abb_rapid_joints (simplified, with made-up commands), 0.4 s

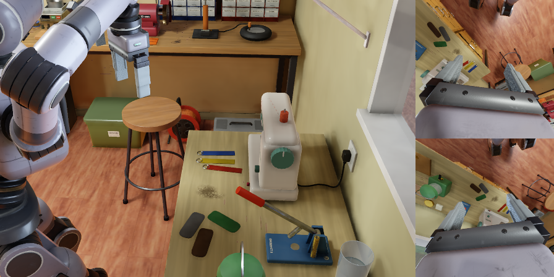R joints 9 136 28 110 -33 101 -145, 268 -302 515, 0 0 -100, 0 100 0, 94. L joints 138 3 -96 77 137 -98 75, 341 -21 493, 0 0 -100, 0 100 0, 94. Torso joints 360. Camera -109 -1095 950, 49 66 -57, 80 -60 0
T_ROB_R: MoveAbsJ [9.3,136.1,28.1,109.8,-32.6,101.2,-145.5], v10, fine, tool0;
T_ROB_R: g_MoveTo 94.0;
T_ROB_L: MoveAbsJ [137.6,3.3,-96.0,77.2,137.1,-97.7,74.6], v10, fine, tool0;
T_ROB_L: g_MoveTo 94.0;
Set_torso [359.7];

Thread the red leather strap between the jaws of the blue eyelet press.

T_ROB_R: MoveAbsJ [9.2,136.4,28.3,108.9,-32.3,101.8,-145.8], v40, fine, tool0;
T_ROB_L: MoveAbsJ [137.8,3.1,-95.9,76.3,137.2,-98.4,74.3], v40, fine, tool0;
Set_torso [346.5];
